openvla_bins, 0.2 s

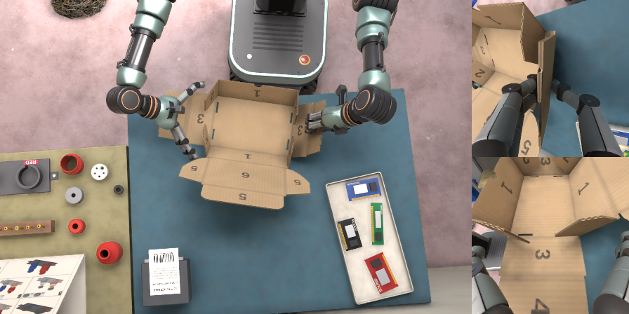R -95 -98 1289, 76 18 62, -11 98 -15, 126, tips 0 -102 125, 12 102 129, -12 102 129. L 209 -78 1243, -43 15 89, 90 17 40, 0, tips 0 7 144, 12 -6 146, -12 -7 146. Base. Camera 2161, 0 -15 -99

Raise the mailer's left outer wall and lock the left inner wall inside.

128 128 130 128 128 128 255 128 128 128 128 128 128 128 128 128 128 128 128 128 128 128 0 128 128 128 128 128 128 128 128 128 128 128 128
